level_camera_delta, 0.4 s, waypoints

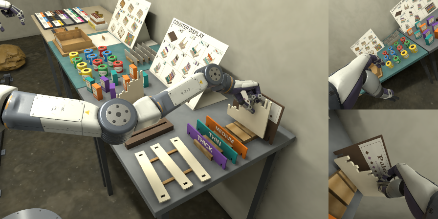R 308 527 724, 53 80 -29, 73 -26 63, 0, tips 15 40 125, 24 55 125, 6 55 125, -10 42 56, -21 41 51. L -699 391 1188, 15 98 9, -84 18 -51, 76, tips 15 -1 125, 24 -92 125, 6 -92 125, -10 -40 66, -21 -39 59. Base. Camera 664, 0 59 81, 100 0 0

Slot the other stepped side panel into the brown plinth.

R462484503499486501499t501515494i499494497m499493497r500502499l500501499 L500500500500500500499t500500499i500500500m500500500r500500500l500500500 B500500500
